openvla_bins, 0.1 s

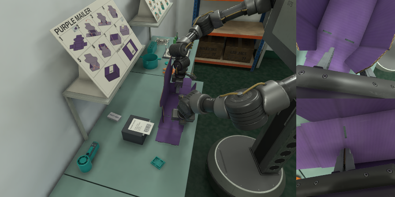R 189 -50 1246, -1 73 69, -20 67 -71, 2. L 170 119 1053, -2 36 93, 99 12 -2, 59. Base. Camera 841, -5 -73 -68

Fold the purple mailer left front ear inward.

128 128 128 128 128 128 8 128 125 131 108 128 131 131 128 128 128
